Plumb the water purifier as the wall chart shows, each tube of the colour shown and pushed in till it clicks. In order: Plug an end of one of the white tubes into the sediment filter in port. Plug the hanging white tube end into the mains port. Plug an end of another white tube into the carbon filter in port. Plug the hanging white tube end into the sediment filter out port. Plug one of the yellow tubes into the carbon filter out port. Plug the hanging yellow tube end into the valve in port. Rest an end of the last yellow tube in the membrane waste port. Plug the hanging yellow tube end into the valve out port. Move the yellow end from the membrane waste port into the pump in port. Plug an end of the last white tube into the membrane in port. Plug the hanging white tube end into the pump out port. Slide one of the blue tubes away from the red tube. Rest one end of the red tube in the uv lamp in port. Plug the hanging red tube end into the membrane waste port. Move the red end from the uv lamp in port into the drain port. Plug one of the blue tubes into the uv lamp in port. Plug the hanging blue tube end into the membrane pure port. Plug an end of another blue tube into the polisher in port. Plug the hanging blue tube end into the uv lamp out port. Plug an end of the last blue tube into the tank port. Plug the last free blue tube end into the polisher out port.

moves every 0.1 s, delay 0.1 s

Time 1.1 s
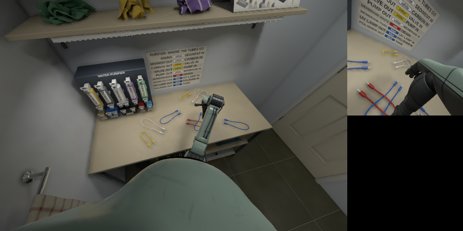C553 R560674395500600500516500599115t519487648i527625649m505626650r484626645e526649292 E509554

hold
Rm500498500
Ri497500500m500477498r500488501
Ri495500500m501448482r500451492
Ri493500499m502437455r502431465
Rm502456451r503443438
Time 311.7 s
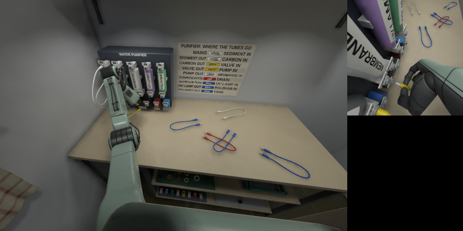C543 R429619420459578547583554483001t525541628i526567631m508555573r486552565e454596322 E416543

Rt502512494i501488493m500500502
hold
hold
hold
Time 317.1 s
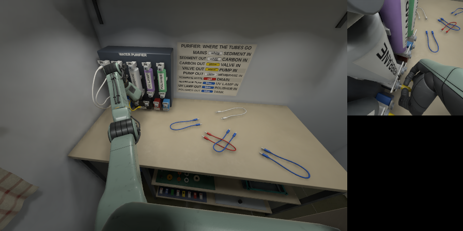C543 R431617428458578546585551490000t522541628i525567631m508554575r486552567e455588325 E416543

Rt501505498i500494497
Rt500502499i500498499
Rt500499500i501500500
Ri501501500
Rt500499500
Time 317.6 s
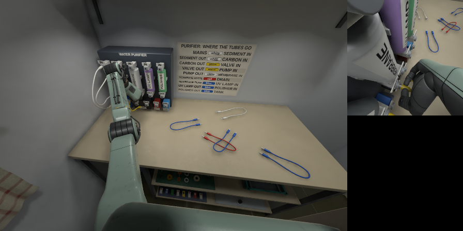C543 R431617428458578546585551490002t522540628i525568632m508554576r486552567e455588325 E416543

Rt500499500i499501500
R500500500t500497500i499503500
Rt500494500i498509499m500499504r500498503
Rt500491500i498511498m500499507r500497507
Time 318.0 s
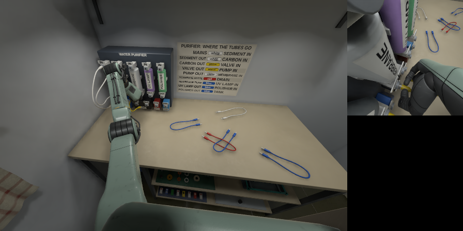C543 R431617428458578546585551490008t522536628i524573632m508554577r486552568e455588325 E416543

Rm500500507r500497508
Rt500497500i499504500m500500507r500499507
Rt500501500m500499506r500499505
Rm500499505
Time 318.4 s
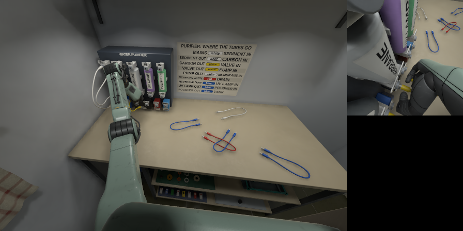C543 R431617428458578546585551490018t522530628i523581630m508553585r486549577e455588325 E416543

Rr500500502
hold
R502497499
R504493497
R507489494500501504500
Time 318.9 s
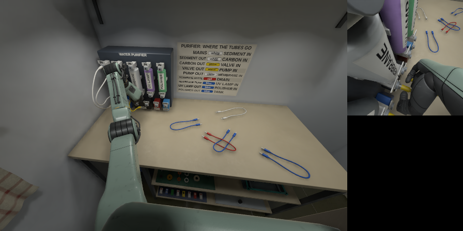C543 R432616428458578546585551490016t522532628i523581631m508552589r486549580e455588325 E416543

R510487492501502509500
R512489489502503515500
R511493487502504521500
R510500483502505524500
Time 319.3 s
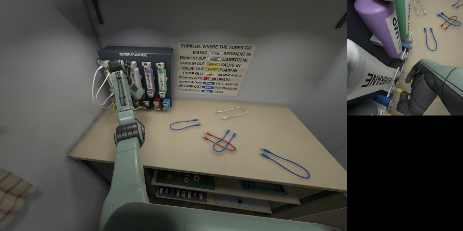C543 R435611424447569550575566488016t522532628i523581631m508552589r486549580e463599324 E416543

R508506478502505524500
R508515471501504523500
R508522466501502521500
R509527463501501519500
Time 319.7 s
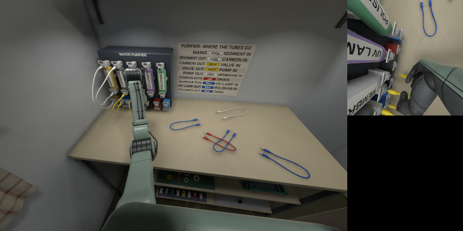C543 R438614413431546556547587486016t522532628i523581631m508552589r486549580e474620316 E416543

R510531461501500516500
R512532461501498515500
R515531464500496515500
R517527470499495515500
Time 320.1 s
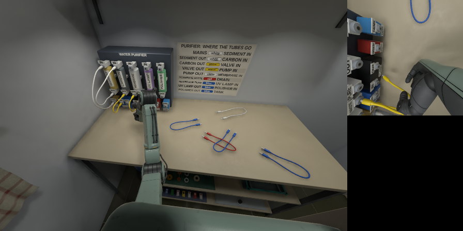C543 R442625398423529557527595487016t522532628i523581631m508552589r486549580e482637303 E416543

R515519479499495512500
R510511488499496507500
R504504495499498503500
hold
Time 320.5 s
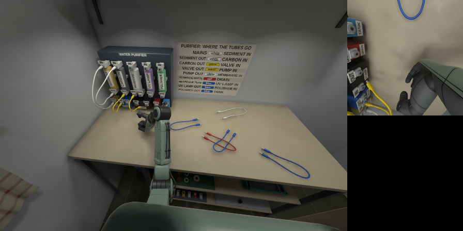C543 R448632388416516552511599488016t522532628i523581631m508552589r486549580e490647292 E416543

R500501500
hold
hold
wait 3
R499499507500499500500
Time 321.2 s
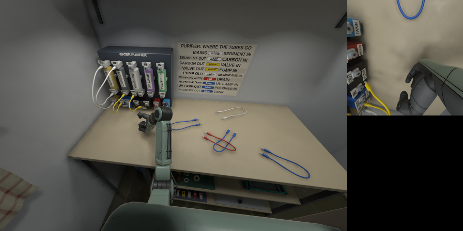C543 R448633388416516552510599487016t522532628i523581631m508552589r486549580e490647292 E416543

R498498516500498500500
R498496529500497500500
R498493539500496500500
R500491542500496499500
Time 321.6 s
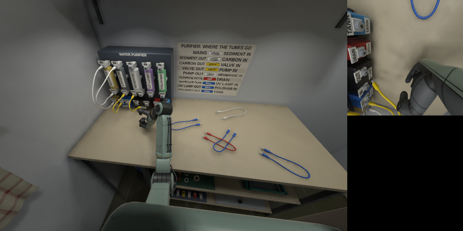C543 R447632398414515548511599487016t522532628i523581631m508552589r486549580e490642297 E416543

R501492540500497499500
R501495530500498499500
R501499519499499499500
R501500509
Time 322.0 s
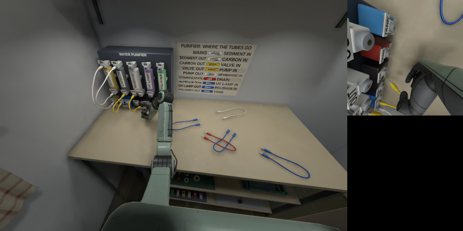C543 R447629413411517543512598487016t522532628i523581631m508552589r486549580e491628312 E416543

R500500503500500500500
R500500500
hold
hold
hold
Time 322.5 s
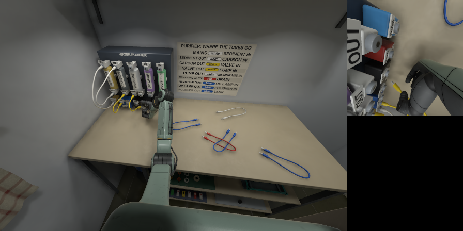C543 R447629414411517543512598487016t522532628i523581631m508552589r486549580e491627312 E416543

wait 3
R499499501499501503500
R498498502497502506500
R498497502496504510500
R497498503495505514500
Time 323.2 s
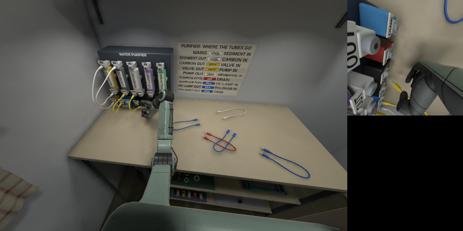C543 R447629414411514544508599485016t522532628i523581631m508552589r486549580e491627312 E416543

R497503503494505516500
R496508504495505515500
R494513504496504513500
R492514504496504512500
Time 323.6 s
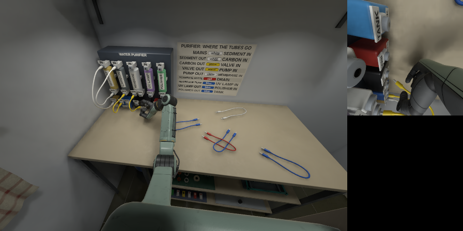C543 R445630417414496551482596477016t522532628i523581631m508552589r486549580e493630310 E416543

R489509506498503507500
R485503507500501502500
R486500507
R491499505500500500500
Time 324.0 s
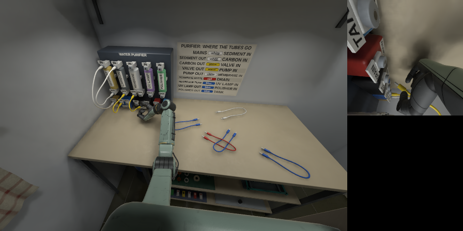C543 R440633419416490554473593475016t522532628i523581631m508552589r486549580e492630309 E416543

R496499502
hold
R500500500
hold
Rt500501500i500498500
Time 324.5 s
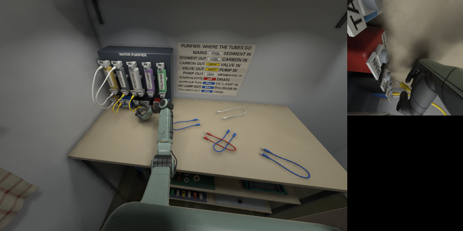C543 R438633421416490554473593475016t522532628i523581631m508552589r486549580e491629311 E416543

Rt500504500i500495500
hold
Rt500504500i501495500
Ri501495500
Rt500502500i501495500
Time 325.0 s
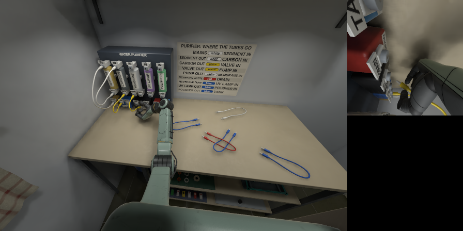C543 R438633421416490554473593475010t522536628i523576631m508552589r486549580e491629311 E416543

Rt500502500i500495500
Rt500503500i500495500
Rt500503500i500495500
Rt501503498i501495497
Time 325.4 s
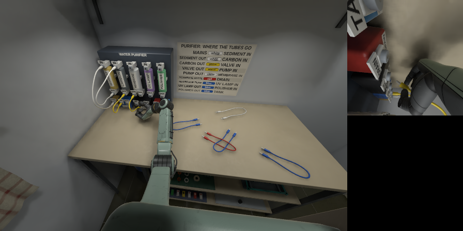C543 R438633421416490554473593475004t522538629i524570631m508552589r486549580e491629311 E416543

Rt502514493i503486491m500500497r500500497
Rt503523486i505478484m500500496r500500496
Rt504526485i506477483m500500496
Rt504527485i505476483m500500496r500500497
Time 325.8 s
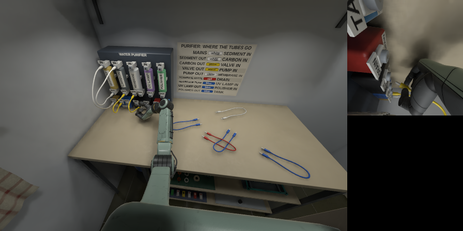C543 R438633421416490554473593475000t522541627i525567629m508552586r486549577e491629311 E416543

Rt505526486m500500496r500500497
Ri505476484m500500496r500500497
Rm500500496r500501497
hold
